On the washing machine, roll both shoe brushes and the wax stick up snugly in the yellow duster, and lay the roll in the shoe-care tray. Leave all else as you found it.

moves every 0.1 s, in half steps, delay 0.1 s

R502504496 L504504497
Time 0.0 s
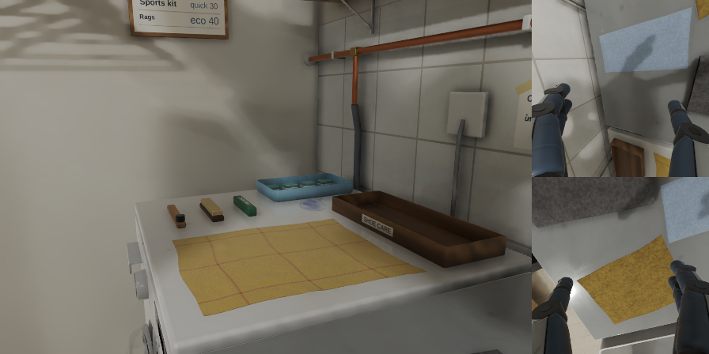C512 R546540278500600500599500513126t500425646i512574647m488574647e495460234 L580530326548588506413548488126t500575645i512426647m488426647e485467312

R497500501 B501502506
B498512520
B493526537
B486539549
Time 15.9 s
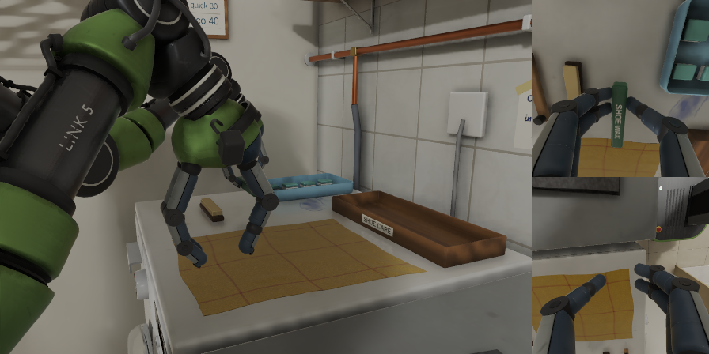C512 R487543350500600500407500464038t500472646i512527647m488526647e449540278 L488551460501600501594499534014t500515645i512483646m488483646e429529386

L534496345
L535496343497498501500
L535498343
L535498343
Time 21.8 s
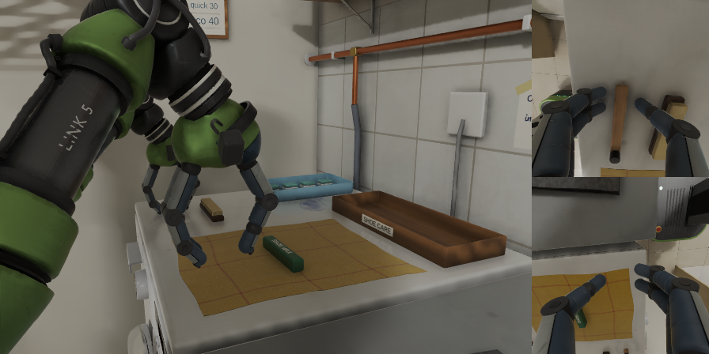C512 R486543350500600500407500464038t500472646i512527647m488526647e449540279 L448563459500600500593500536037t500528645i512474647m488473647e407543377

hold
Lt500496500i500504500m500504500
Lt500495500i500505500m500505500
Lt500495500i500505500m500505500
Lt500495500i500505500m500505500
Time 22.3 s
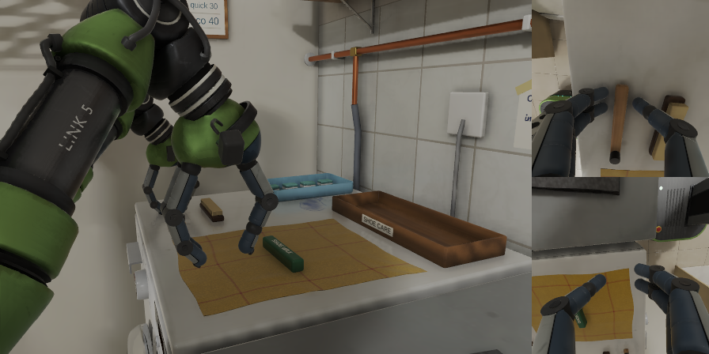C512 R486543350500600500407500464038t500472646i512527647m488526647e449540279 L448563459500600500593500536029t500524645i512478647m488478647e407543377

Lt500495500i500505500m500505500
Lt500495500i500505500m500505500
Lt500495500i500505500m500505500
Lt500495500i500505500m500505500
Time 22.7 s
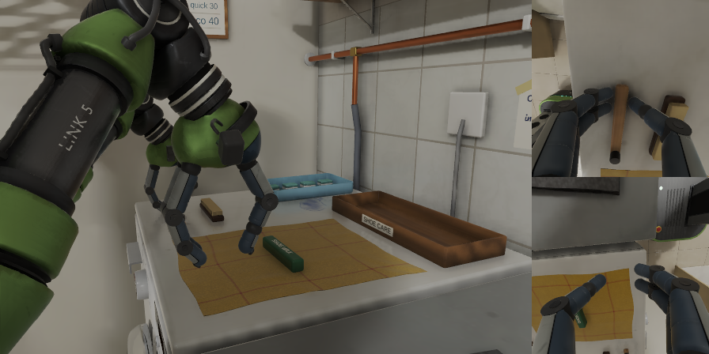C512 R486543350500600500407500464038t500472646i512527647m488526647e449540279 L448563459500600500593500536017t500518645i512483647m488483647e407543377

Lt500495500i500505500m500505500
Lt500497499i500503499m500502499
Lt500492496i500507497m500507497
Lt500486493i500511495m500511495
L499494497t500484493i500512495m500512495
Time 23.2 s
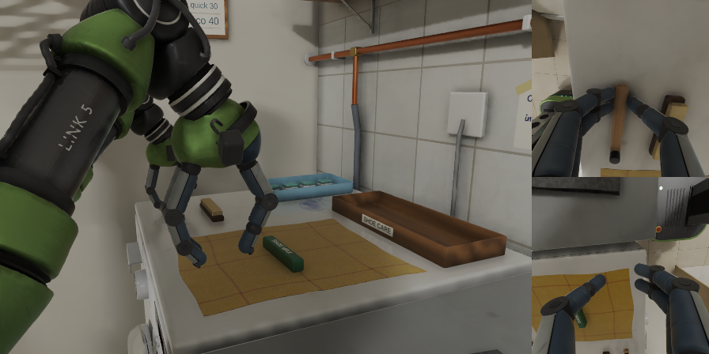C512 R486543350500600500407500464038t500472646i512527647m488526647e449540279 L448563459500600500593500536013t500516645i512485647m488485647e407543377

L501470494i500513495m500512495
L509442487t500486494
L534430459
L560436427
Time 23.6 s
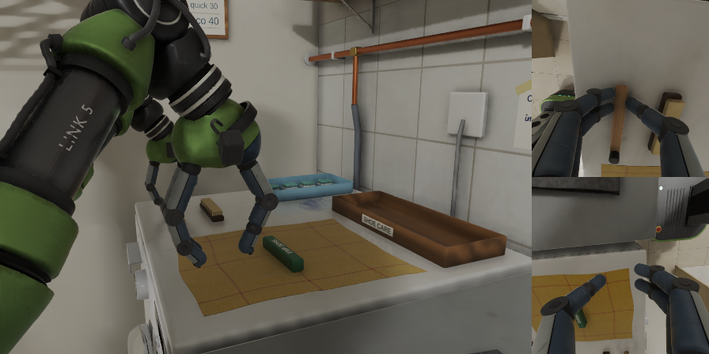C512 R486543350500600500407500464038t500472646i512527647m488526647e449540279 L448558458500600500593500536013t500515645i512485647m488485646e409543378

L587456400
L598474386
L605488378
L606494376
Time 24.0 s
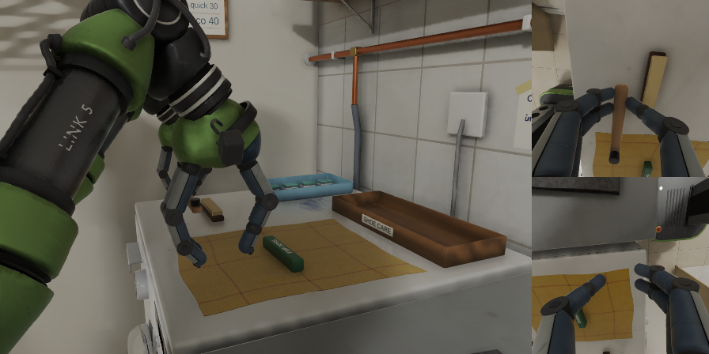C512 R487543350500600500407500464038t500472646i512527647m488526647e449540279 L462552443500600501593500536012t500515644i512485647m488485646e414545371

L607496377498502499500
L607494377
L607494377
L604500379
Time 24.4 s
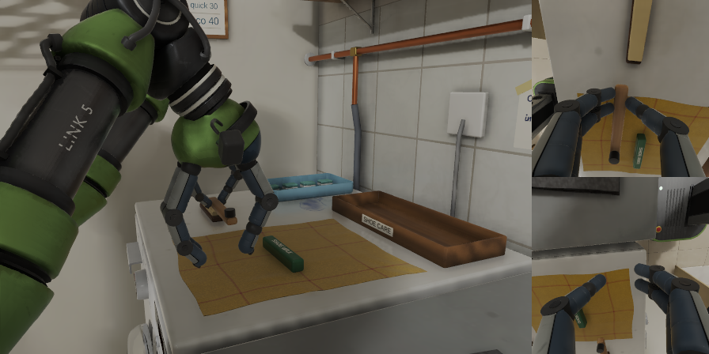C512 R486543350500600500407500464038t500472646i512527647m488526647e449540279 L479551424500600500594500535012t500515644i512485647m488485646e421547362

L582528402
L556556432
L529568463
L511560483
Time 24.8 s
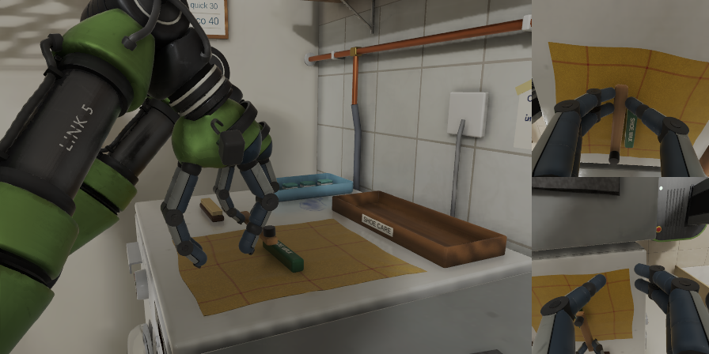C512 R487543350500600500407500464038t500472646i512527647m488526647e449540279 L492556409500600500594500535012t500515644i512485647m488485646e422550355

L504538493
hold
hold
hold
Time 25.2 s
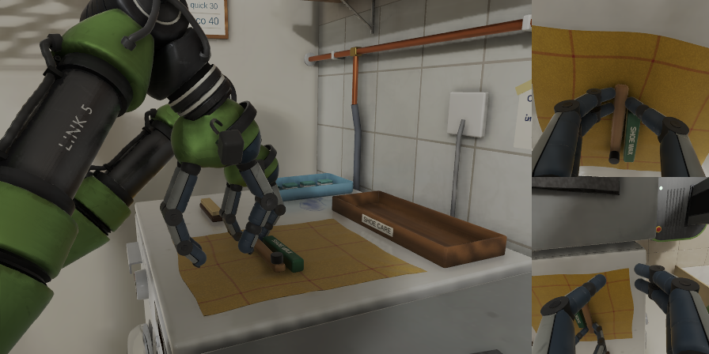C512 R486543350500600500407500464038t500472646i512527647m488526647e449540279 L493563408500600500594500535012t500515644i512485647m488485646e420551353

hold
Lt500490496i500510496m500509496
Lt500496499i500503499m500503499
Lt500501500i500499500m500499500
Lt500502500i500498500m500498500
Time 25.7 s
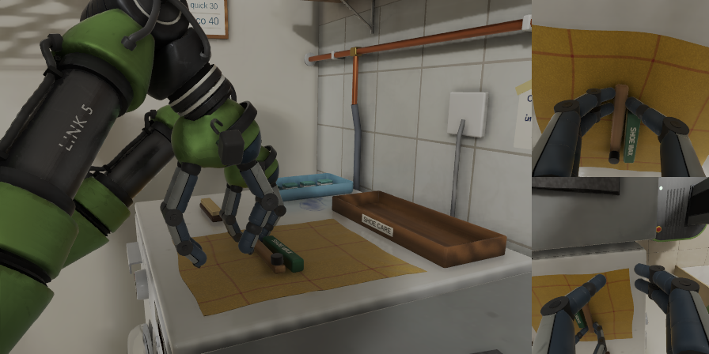C512 R486543350500600500407500464038t500472646i512527647m488526647e449540279 L493563408500600500594500535015t500516645i512484647m488484647e420551353

Lt500503500i500497500m500497500
Lt500504500i500496500m500496500
Lt500512500i500488500m500488500
Lt500513500i500487500m500488500
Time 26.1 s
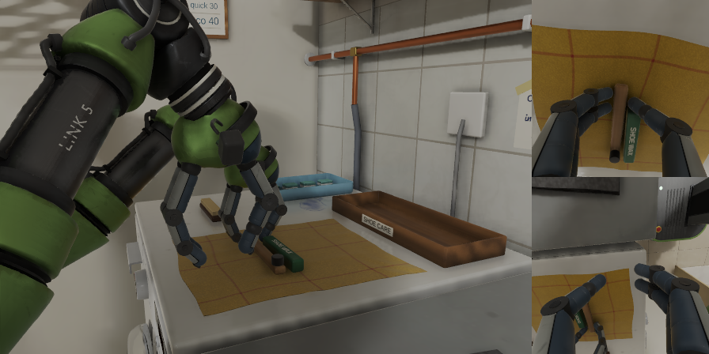C512 R486543350500600500407500464038t500472646i512527647m488526647e449540279 L493563408500600500594500535026t500522645i512479647m488479647e420551353

hold
hold
Lm500498500
hold
hold
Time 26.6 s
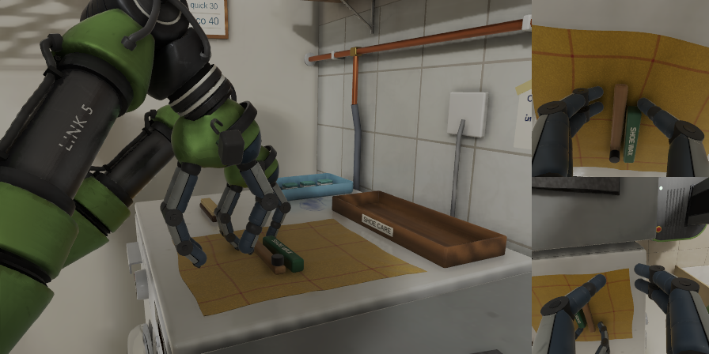C512 R486543350500600500407500464038t500472646i512527647m488526647e449540279 L493563408500600500594500535046t500532645i512469647m488469647e420551353

hold
L499492497
L499470497
L496444503
L485428526
L469426554
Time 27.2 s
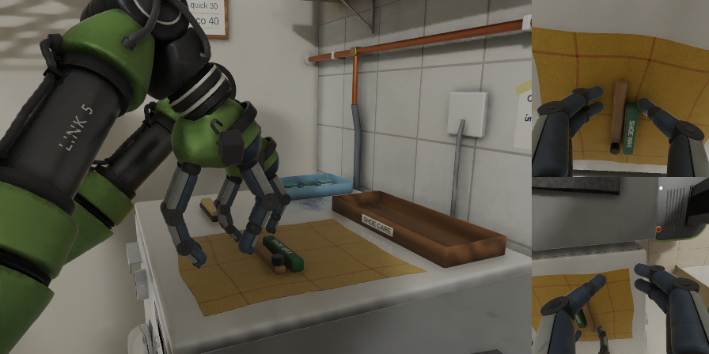C512 R486543350500600500407500464038t500472646i512527647m488526647e449540279 L493556409500600500594500535046t500532645i512469647m488469647e422549355

L452446588
L438472612
L430494628
L428504634
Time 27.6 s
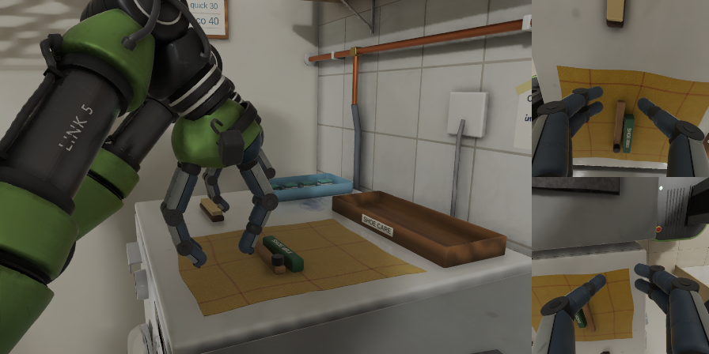C512 R486543350500600500407500464038t500472646i512527647m488526647e449540279 L484550425500600500594500535046t500532645i512469647m488469647e423545365

L428506634502498501500
L428506634
L429506630
L434504626
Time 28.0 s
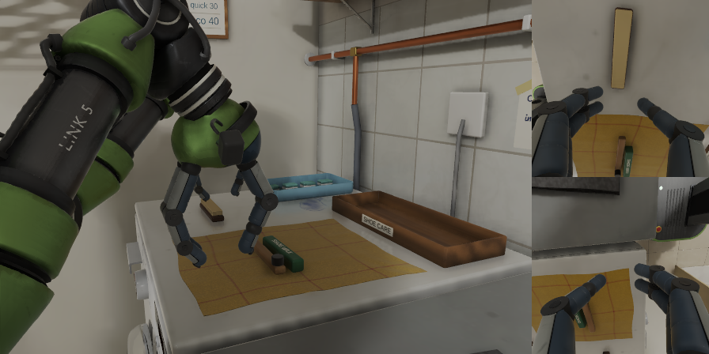C512 R486543350500600500407500464038t500472646i512527647m488526647e449540279 L473552447500600500593500536046t500532645i512469647m488469647e420540377

L444504604
L456502581
L472500548
L485498522
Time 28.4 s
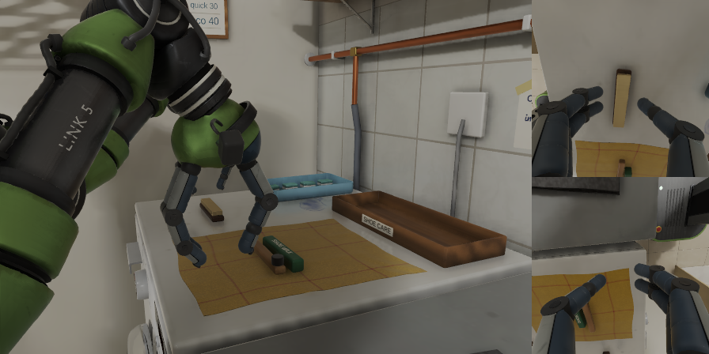C512 R486543350500600500407500464038t500472646i512527647m488526647e449540278 L465553462500600500593500536046t500532645i512469647m488469647e417535385

hold
hold
hold
L504524497
L508548497
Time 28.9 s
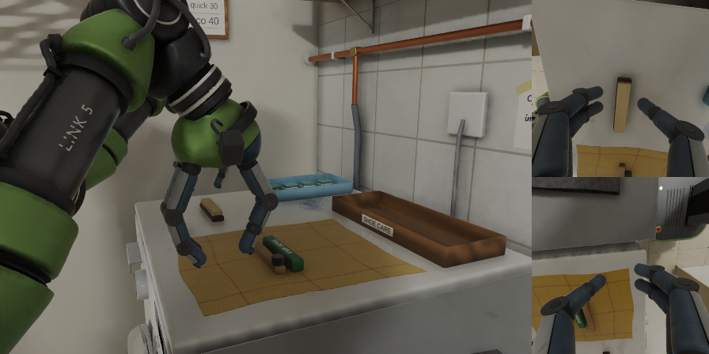C512 R486543350500600500407500464038t500472646i512527647m488526647e449540278 L465553463500600500593500536046t500532645i512469647m488469647e417535385

L509562495500502500500
L504554495
L500534496
L499516497
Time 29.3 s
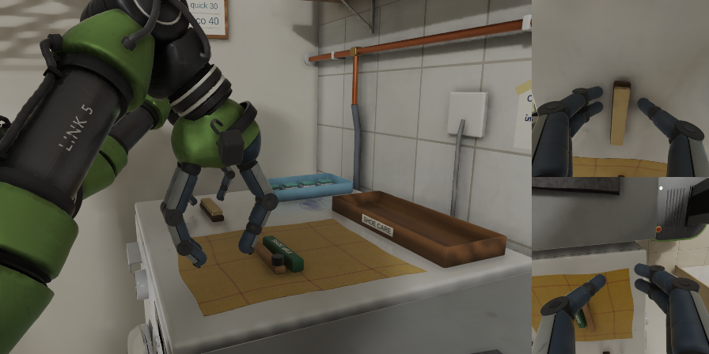C512 R487543350500600500407500464038t500472646i512527647m488526647e449540279 L466562463500600500594500535046t500532645i512469647m488469647e416537383

hold
hold
hold
hold
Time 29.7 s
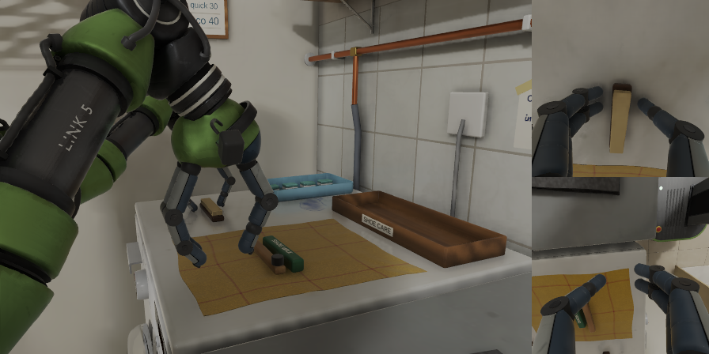C512 R486543350500600500407500464038t500472646i512527647m488526647e449540278 L466563463500600500594500535046t500532645i512469647m488469647e416538383

Lt500496501i500506500m500505500
hold
Lt500496500i500506500m500505500
Lt500495500i500506500m500505500
Lt500495500i500506500m500505500
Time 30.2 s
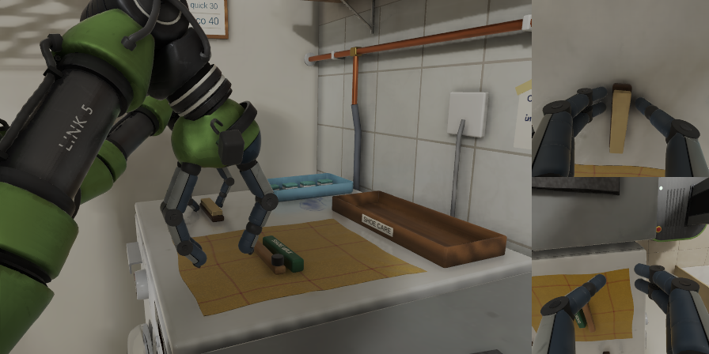C512 R486543350500600500407500464038t500472646i512527647m488526647e449540279 L466563463500600500594500535034t500527646i512476647m488475647e416538383

Lt500495500i500506500m500505500
Lt500495500i500506500m500505500
Lt500495500i500506500m500505500
Lt500499500i500501500m500505500
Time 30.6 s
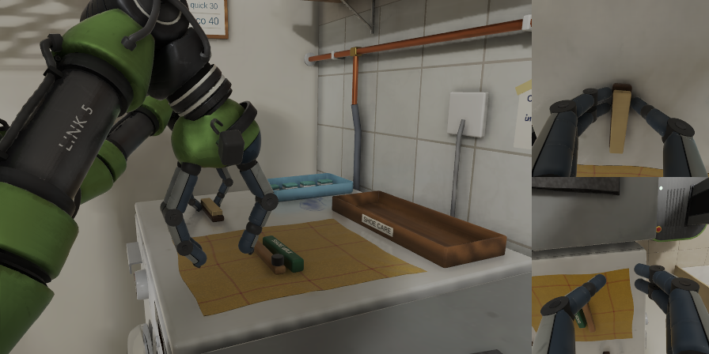C512 R486543350500600500407500464038t500472646i512527647m488526647e449540279 L466563463500600500594500535023t500522646i512481647m488481647e416538383

Lt500499500i500502499m500501500
Lt500493497i500507497m500504498
Lt500486495i500511496m500508497
Lt500482493i500514495m500512496
Lm500512496
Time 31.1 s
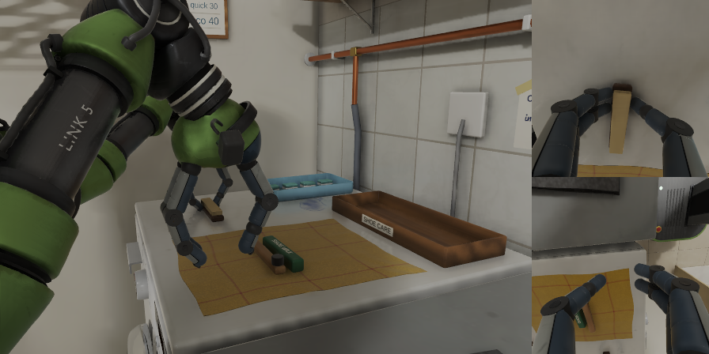C512 R487543350500600500407500464038t500472646i512527647m488526647e449540279 L466563463500600500594500535021t500520645i512482647m488482646e416538383

L500480496t500484494
L502452492t500485494
L513434469
L529430432
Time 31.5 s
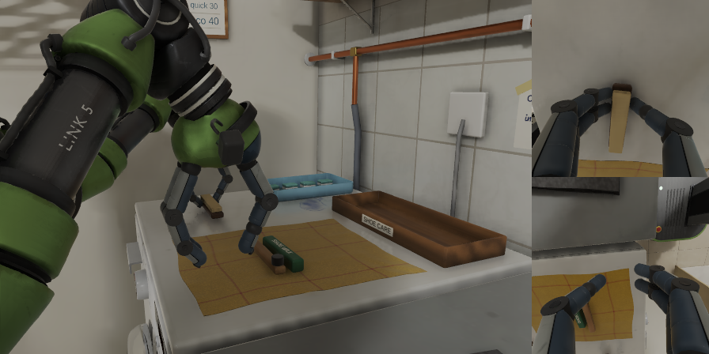C512 R486543350500600500407500464038t500472646i512527647m488526647e449540279 L467558462500600500594500535020t500520645i512482647m488482646e417537383

L548446394
L560466369
L565482354
L567490350
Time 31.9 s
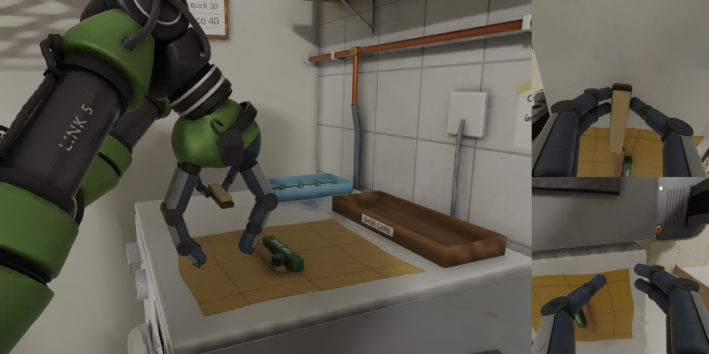C512 R487543350500600500407500464038t500472646i512527647m488526647e449540279 L475551444500600501594500535020t500519645i512482647m488482646e420542375

L568494348
L570494349
L564502360
L555516380
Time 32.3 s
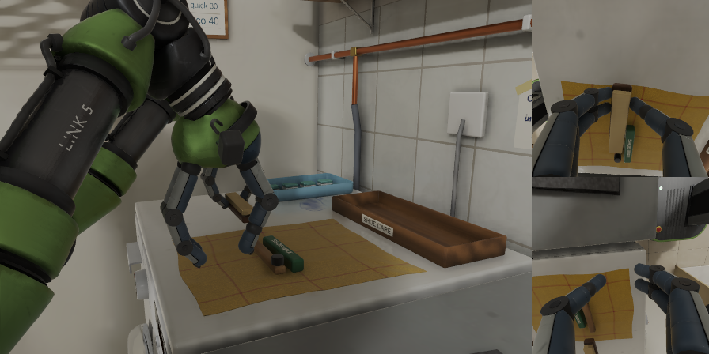C512 R486543350500600500407500464038t500472646i512527647m488526647e449540279 L487551420500600501594500535020t500519645i512482647m488482646e423547362

L539530412
L524538452
L512536479
L507534495
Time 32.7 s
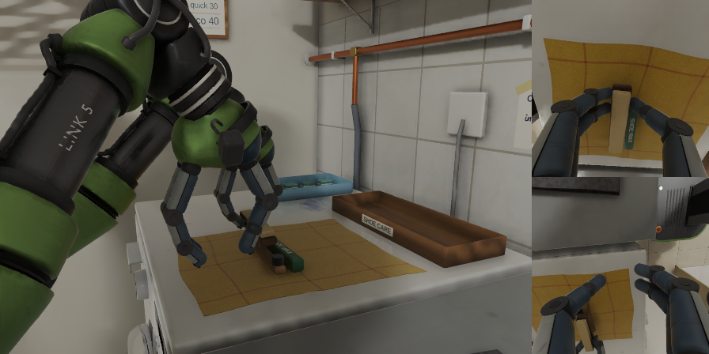C512 R486543350500600500407500464038t500472646i512527647m488526647e449540279 L492556409500600500594500535020t500519645i512482647m488482646e422549356

L504524497
hold
hold
Lt500486495i500515494m500513495
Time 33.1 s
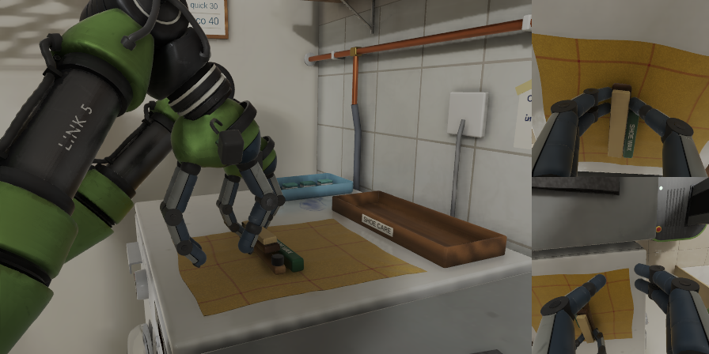C512 R486543350500600500407500464038t500472646i512527647m488526647e449540279 L492559409500600500594500535020t500519644i512482647m488482646e421550355

hold
hold
R495506506 Lt500493498i500508498m500507498
R491512518 Lt500499500i500501500m500500501
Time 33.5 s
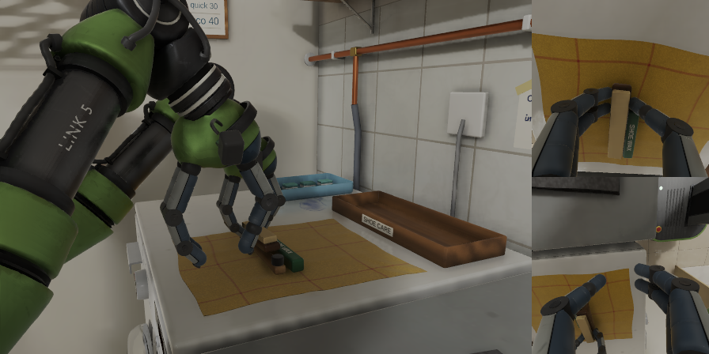C512 R486544350500600500407500464038t500472646i512527647m488526647e449540279 L492559409500600500594500535021t500519644i512481647m488481646e421550355

R487522531 Lt500501500i500499500m500499500
R482528540 L499496497t500502500i500497500m500498500
R479534548 L496468498t500504500i500497500m500497500
R477538551 L487444498t500507500i500493499m500493500
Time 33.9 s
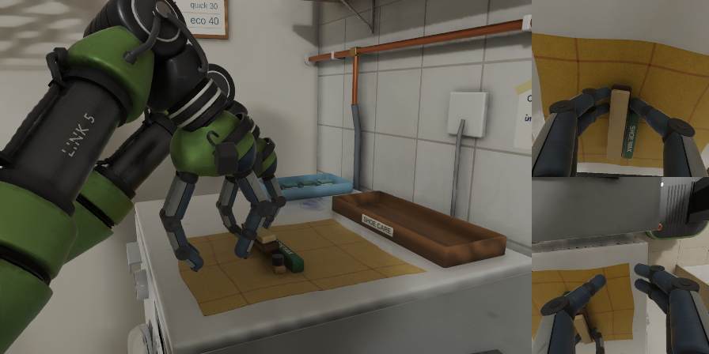C512 R484548356500600499407500464038t500472646i512527647m488526647e447539281 L492559409500600500594500535027t500522645i512478648m488479647e422550355

R482542547 L448444501
R484548537 L403464502t500503501
R489550523 L367488504t500501501
R493550510 L358504504
